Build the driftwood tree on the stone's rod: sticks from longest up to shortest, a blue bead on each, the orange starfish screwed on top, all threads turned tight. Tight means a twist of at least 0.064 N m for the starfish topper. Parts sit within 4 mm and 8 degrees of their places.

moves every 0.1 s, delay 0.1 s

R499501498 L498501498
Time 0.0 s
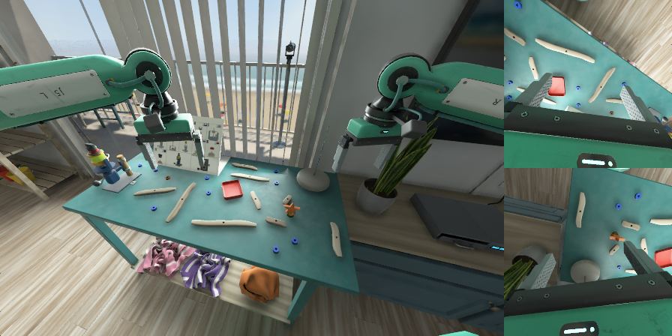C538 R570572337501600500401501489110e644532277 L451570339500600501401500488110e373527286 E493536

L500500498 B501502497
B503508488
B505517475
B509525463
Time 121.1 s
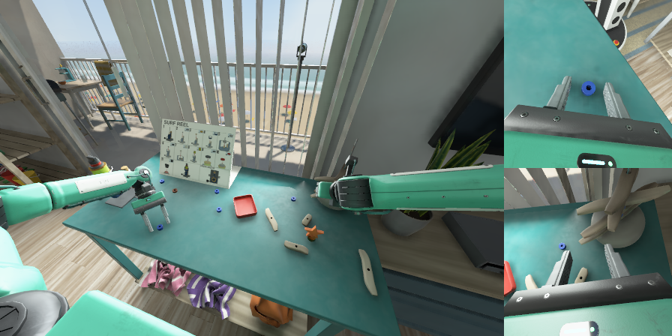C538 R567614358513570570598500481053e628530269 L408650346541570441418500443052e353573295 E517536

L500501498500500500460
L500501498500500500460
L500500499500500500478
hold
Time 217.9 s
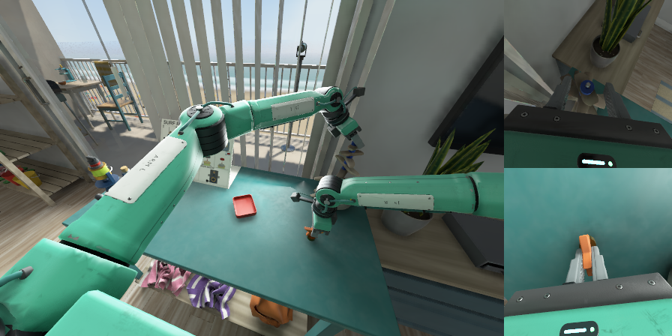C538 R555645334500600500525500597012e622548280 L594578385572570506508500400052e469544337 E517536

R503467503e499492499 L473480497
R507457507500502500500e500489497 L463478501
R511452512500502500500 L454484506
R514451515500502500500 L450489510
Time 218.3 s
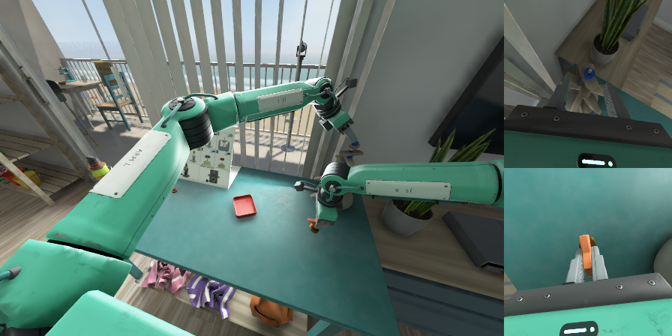C538 R557632336500600500527500596012e623540277 L584571385572569506509500400052e458540339 E517536

R516451516500503500500 L449493511
R518452517500503499500 L449493511
R519453518500503499500 L448493511
R519455519500503500500e489493507 L449494510
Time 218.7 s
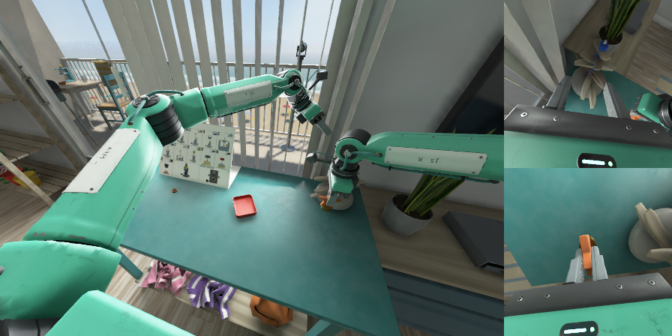C538 R565607344500600500531500595012e626531271 L559566391572569506509500400052e433540341 E517536

R521456521500503500500 L449494511
R523456522500503499500 L451494510
R524458523500502499500 L456495509e490510501
R526461524500502500500 L466496507
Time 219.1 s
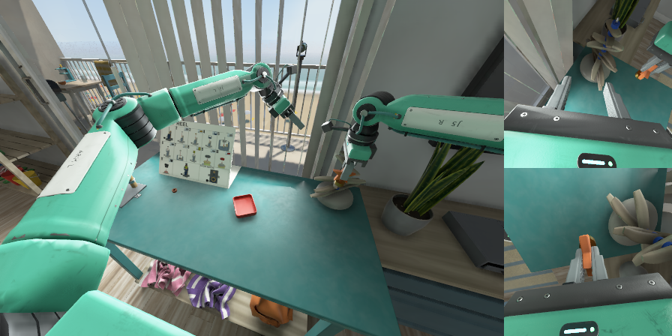C538 R574590353500600500535500594012e624526269 L540564396572569506509500400052e421542340 E517536

R528464526500503500500 L477496504
R530467528500503499500 L487499501
R531470529501503499500
R532475529501503499500
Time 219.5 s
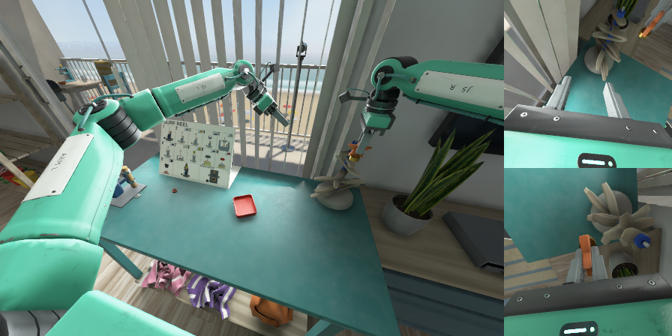C538 R586574365500600499538501592012e619523272 L529563398572569506508500400052e413542338 E517536

R527483525500501499500
R517491519499500499500
R508497511499499498500
R502501503499498498500
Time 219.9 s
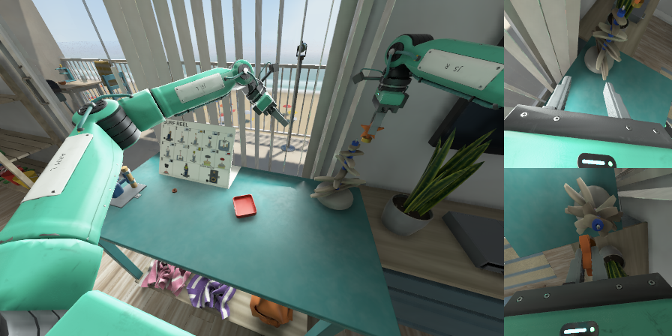C538 R599564378499600499541501591012e609524281 L529563398572569506508500400052e413542338 E517536

R495505497 L500499498
hold
hold
hold
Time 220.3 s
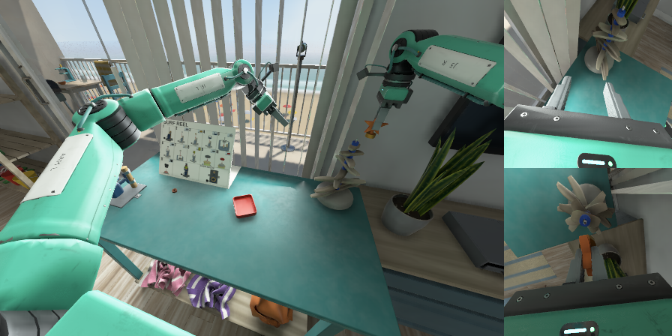C538 R601563380500600499543500590012e608524282 L529563398572569506508500400052e413542338 E517536

hold
hold
hold
R487508493 L501499497
hold
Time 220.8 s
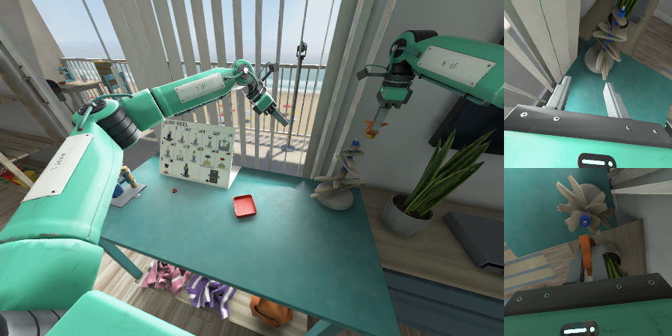C538 R601563380500600499543501590012e608524282 L529563398572569506508500400052e413542338 E517536

R488507493 L500500498
hold
R486507493
R479508496
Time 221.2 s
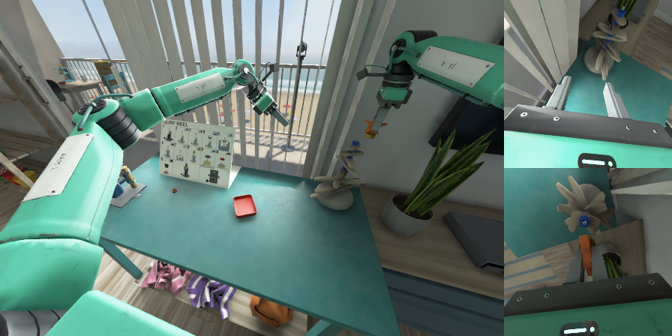C538 R601563380500600499543501590012e608524282 L529563398572569506508500400052e413542338 E517536

R471510499498495499500
R469511499
R472511498
R479511495
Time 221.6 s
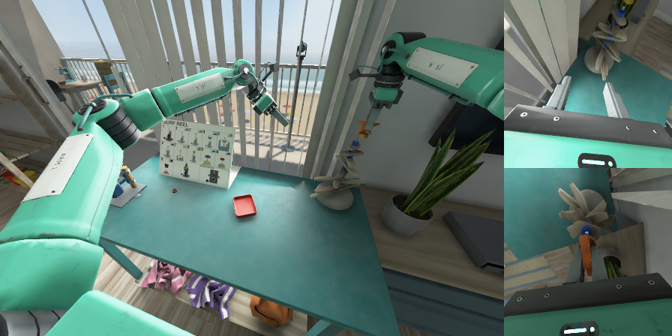C538 R596564382500600499542501591012e603525285 L529563398572569506508500400052e413542338 E517536

R483512492
hold
R486509491
hold
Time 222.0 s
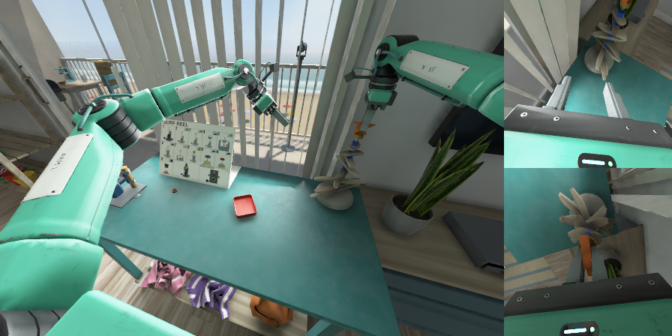C538 R594566383500600499543501590012e603525286 L529563398572569506508500400052e413542338 E517536

hold
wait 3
R486508490
hold
hold
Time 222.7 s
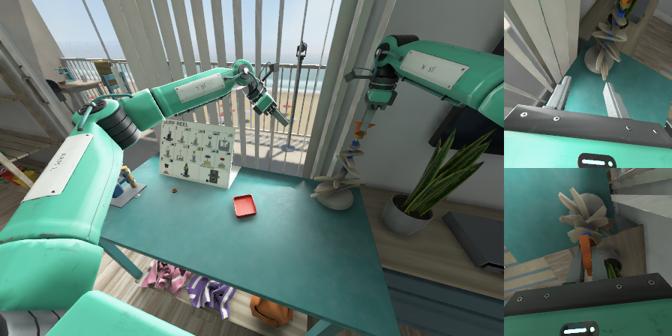C538 R594566383500600499543501590012e603525285 L529563398572569506508500400052e413542338 E517536

R485508491
hold
hold
R485509491
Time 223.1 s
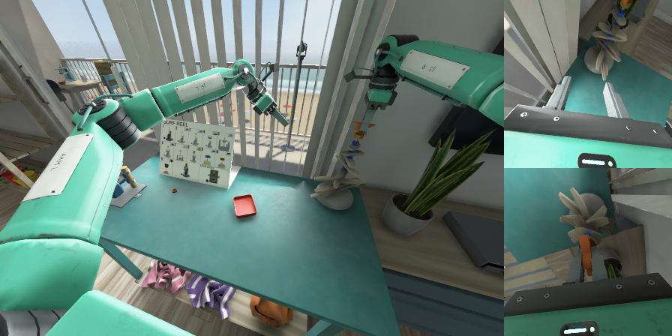C538 R594565383500600499543501590012e603525285 L529563398572569506508500400052e413542338 E517536

R485510492
R486511492
R486511491
R486511491
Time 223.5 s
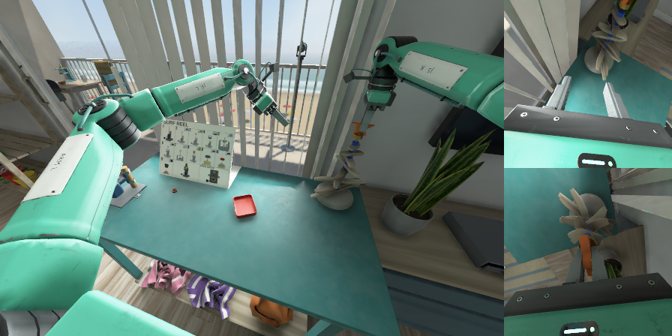C538 R594566383500600499543501591012e603526286 L529563398572569506508500400052e413542338 E517536

R486510491
R486510491
R487510491
hold
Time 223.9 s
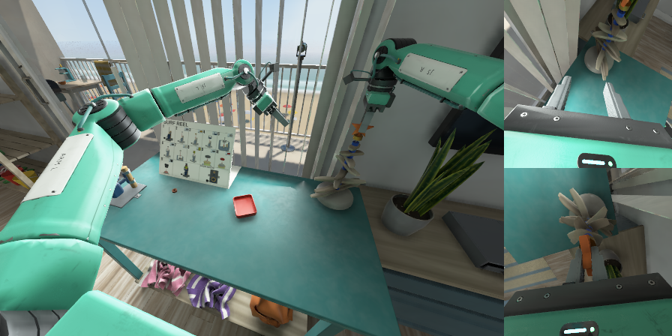C538 R594567383500600499542501591012e603526286 L529563398572569506508500400052e413542338 E517536

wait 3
R486508491
R486509491499500499500
R486509491499507499500
R487508491499512499500
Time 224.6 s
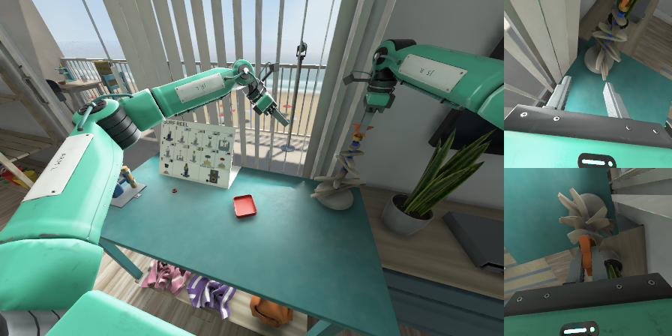C538 R594568383500600500545500589012e604526285 L529563398572569506508500400052e413542338 E517536

R486508491498514498500
R486508491498514498500
R487508491498514498500
R487508491498510498500
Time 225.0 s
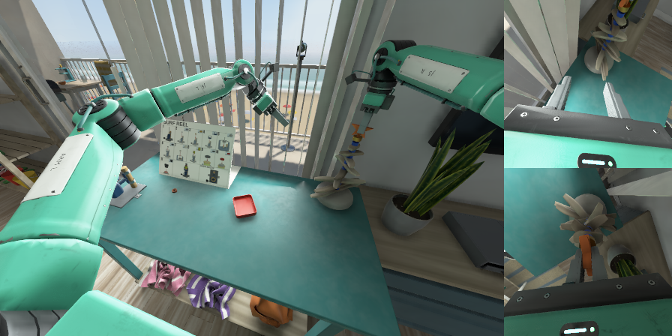C538 R594568383500600500566500575012e604526285 L529563398572569506508500400052e413542338 E517536

R487508492498503499500
hold
hold
hold
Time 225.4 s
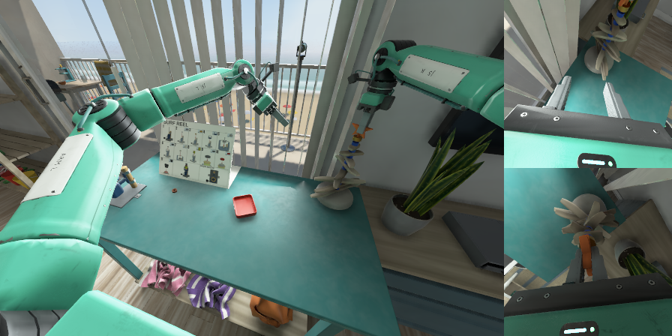C538 R594568383500600500576500565012e604526285 L529563398572569506508500400052e413542338 E517536

R487507492
R487506492
hold
R486506491
R486506491
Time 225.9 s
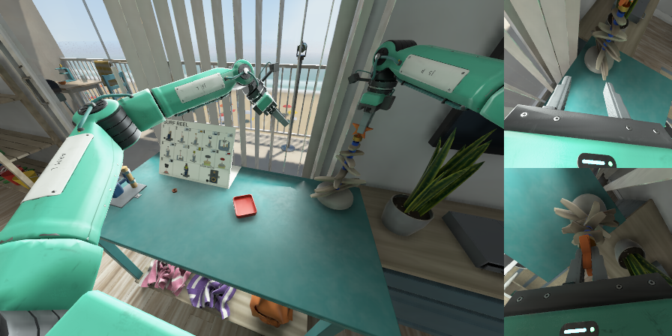C538 R594568383500600500576501565012e604526285 L529563398572569506508500400052e413542338 E517536

hold
R486506492498495498540
R487507492498495498540
R487508491498495499540
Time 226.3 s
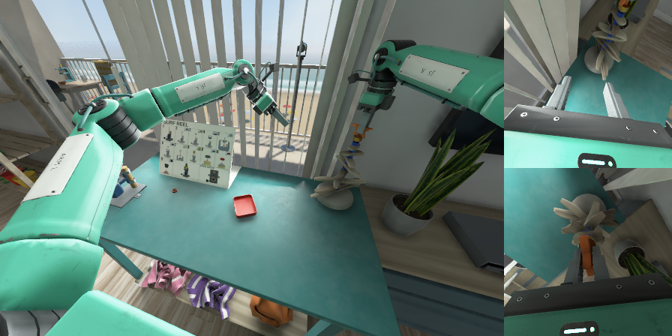C538 R594568383500600500576500565026e604526285 L529563398572569506508500400052e413542338 E517536

R487509491498496499540
R488509492499496499537
R488508492
R488507491498493499500
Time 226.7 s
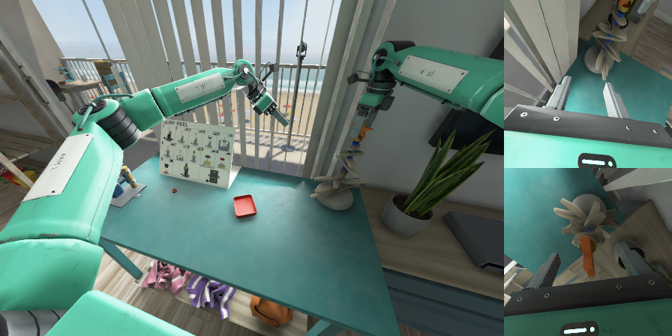C538 R594569383500600500576500565093e604526285 L529563398572569506508500400052e413542338 E517536

R488507491498481499500
R488507492498468499500
R488507492498457499500
R488507492498451499500
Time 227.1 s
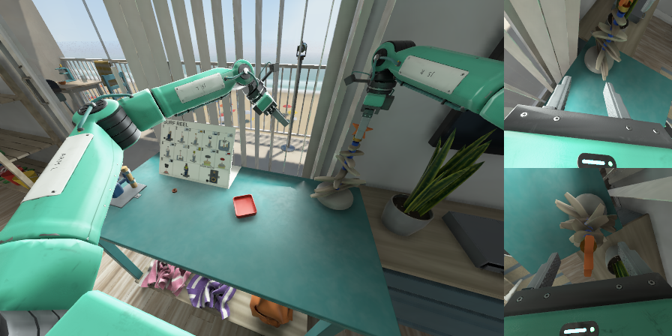C538 R594568383500600500546500589093e605526285 L529563398572569506508500400052e413542338 E517536

R488507492498448499500
R488507492498448499500
R488507492498450499500
R487506492498455499500
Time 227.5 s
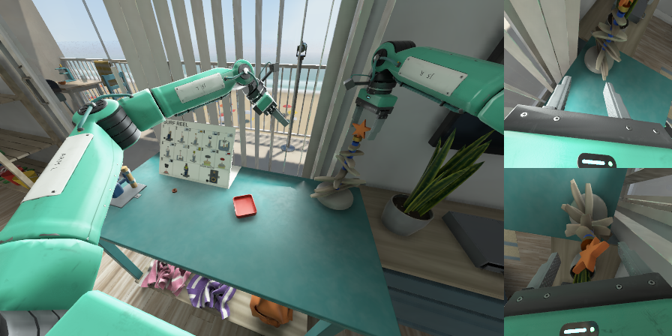C538 R594569383501600500486500599093e605528285 L529563398572569506508500400052e413542338 E517536

R487506492498471499500
R487506492
hold
hold
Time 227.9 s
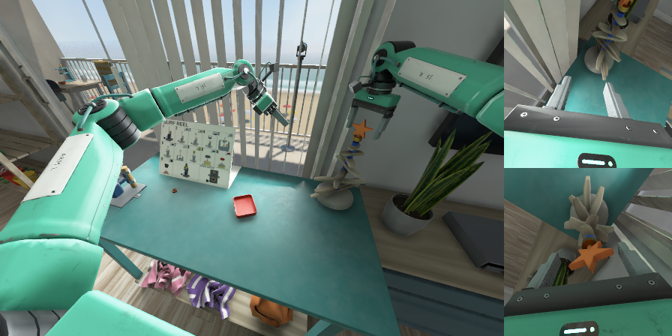C538 R594569383500600499457501590093e605529286 L529563398572569506508500400052e413542338 E517536

R505506489
R522505484
R524504475500497500500e504510502
R515502467500498500500
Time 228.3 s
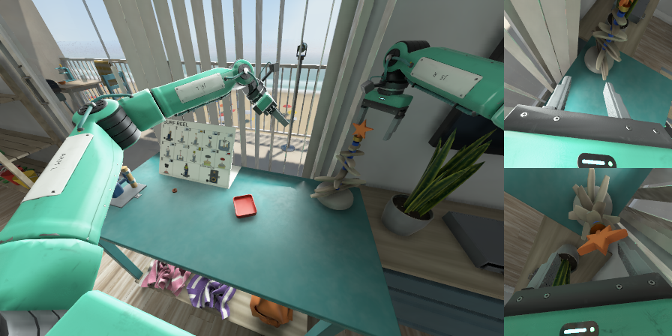C538 R603568380500600499458501591093e609529283 L529563398572569506508500400052e413542338 E517536

R502500465500499500500
R489501469
R478501478
R472501489
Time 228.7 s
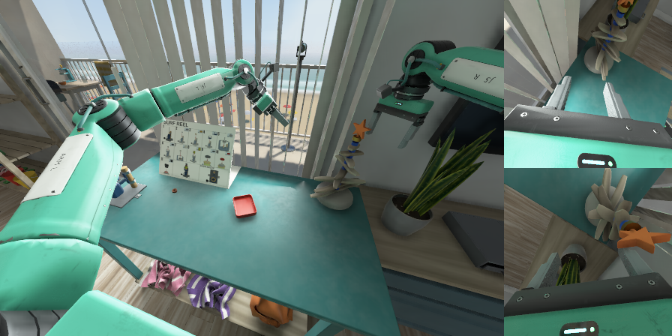C538 R603568367500600500457500590093e622526272 L529563398572569506508500400052e413542338 E517536

R472500502
R476500513
R487501521
R496503524500499500500
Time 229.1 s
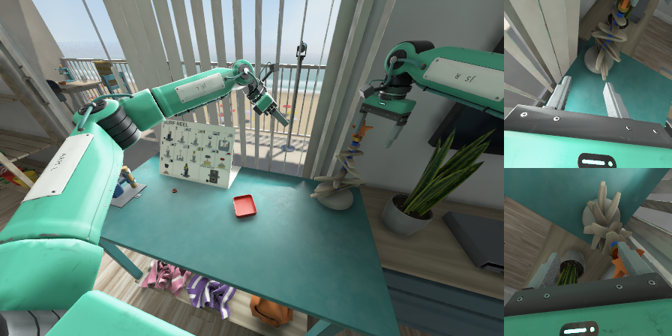C538 R593568371500600500457500590092e619526275 L529563398572569506508500400052e413542338 E517536

R507504518500498500500
R516503510500498499500
R524503498500499499500
R523502486
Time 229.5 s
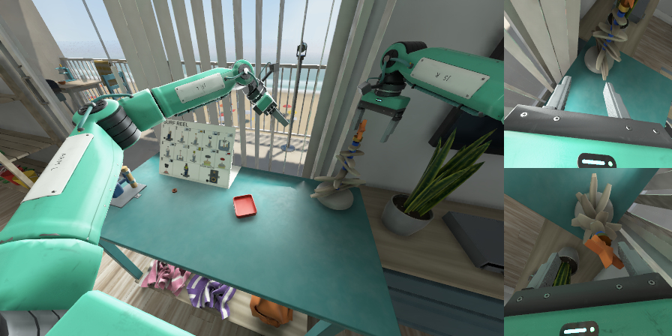C538 R600569378500600499457501590093e613528281 L530563398572569506508500400052e413542338 E517536

R517501476500500500500
R506500471501500500500
R490501472e501504502
R478501479
